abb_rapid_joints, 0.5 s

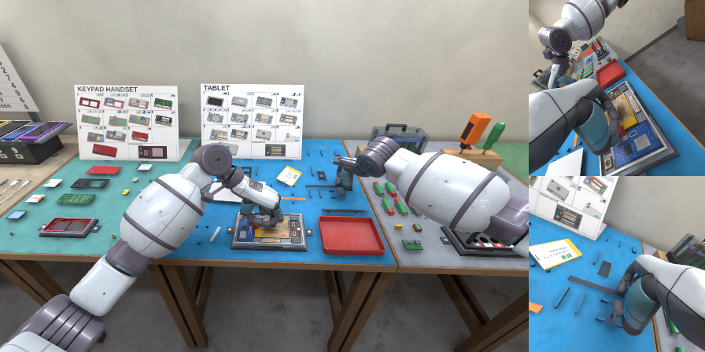R joints 92 44 -68 86 46 -59 55, 901 -238 2, 3 14 -99, 99 -13 1, 7, tips 24 39 133, 26 79 135, 9 55 92. L joints 70 23 -34 94 73 -88 -47, 712 20 14, 0 -7 -100, 0 100 -7, 0, tips 24 -49 131, 28 -64 133, 9 -56 79. Torso joints 393. Base. Camera 234 3 556, 80 3 -60, 4 -100 0
T_ROB_R: MoveAbsJ [92.3,44.1,-68.5,85.9,45.8,-59.1,55.2], vmax, fine, tool0;
T_ROB_R: g_MoveTo 7.4;
T_ROB_R: Set_thumb [24.1,39.0,133.0];
T_ROB_R: Set_index [26.2,79.1,135.3];
T_ROB_R: Set_middle [9.0,54.5,92.2];
T_ROB_L: MoveAbsJ [70.0,22.6,-33.6,94.3,73.5,-87.9,-46.8], vmax, fine, tool0;
T_ROB_L: g_MoveTo 0.0;
T_ROB_L: Set_thumb [23.8,-48.8,131.2];
T_ROB_L: Set_index [28.4,-64.0,133.3];
T_ROB_L: Set_middle [9.0,-55.6,78.8];
Set_torso [393.1];
Set_base [0.0,0.0,0.0];

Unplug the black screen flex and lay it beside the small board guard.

T_ROB_R: MoveAbsJ [92.4,43.9,-68.5,85.4,45.9,-59.0,54.9], vmax, fine, tool0;
T_ROB_R: g_MoveTo 7.6;
T_ROB_R: Set_thumb [24.4,38.4,133.6];
T_ROB_R: Set_index [25.8,78.6,135.3];
T_ROB_R: Set_middle [9.0,54.6,92.4];
T_ROB_L: MoveAbsJ [69.3,22.4,-33.8,93.4,73.3,-87.2,-47.8], vmax, fine, tool0;
T_ROB_L: g_MoveTo 0.5;
T_ROB_L: Set_thumb [25.0,-53.5,131.0];
T_ROB_L: Set_index [29.4,-59.8,133.1];
T_ROB_L: Set_middle [9.0,-55.8,79.0];
Set_base [0.0,0.1,0.0];
